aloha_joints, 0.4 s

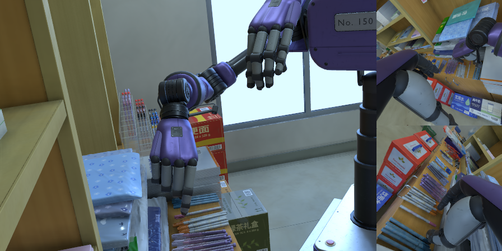R joints 68 27 -47 65 59 -63 -20, 1041 -307 858, 15 -7 -99, 76 65 7, 46, tips 26 32 218, 27 132 219, 11 76 130, -18 71 115, -38 68 104. L joints 110 1 -79 85 67 -98 80, 750 -145 1180, 0 0 -100, -100 0 0, 168, tips 26 19 216, 37 -182 218, 7 -183 219, -22 -184 213, -49 -181 180. Torso joints 400. Camera 1871 400 1451, -75 -59 -32, -58 80 -12
[1.919, 0.017, -1.379, 1.477, 1.166, -1.708, 1.396, 1.00, 0.026, 0.019, 0.216, 0.037, -0.182, 0.218, 0.007, -0.183, 0.219, -0.022, -0.184, 0.213, -0.049, -0.181, 0.180, 1.189, 0.474, -0.813, 1.134, 1.033, -1.102, -0.341, 0.27, 0.026, 0.032, 0.218, 0.027, 0.132, 0.219, 0.011, 0.076, 0.130, -0.018, 0.071, 0.115, -0.038, 0.068, 0.104, 0.400]

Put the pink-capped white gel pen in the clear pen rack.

[1.919, 0.018, -1.378, 1.476, 1.166, -1.707, 1.395, 1.00, 0.026, 0.019, 0.216, 0.037, -0.182, 0.218, 0.007, -0.183, 0.219, -0.022, -0.184, 0.213, -0.049, -0.181, 0.180, 1.223, 0.463, -0.828, 1.097, 1.041, -1.170, -0.349, 0.27, 0.027, 0.032, 0.218, 0.027, 0.132, 0.219, 0.011, 0.076, 0.130, -0.018, 0.071, 0.116, -0.037, 0.069, 0.104, 0.400]
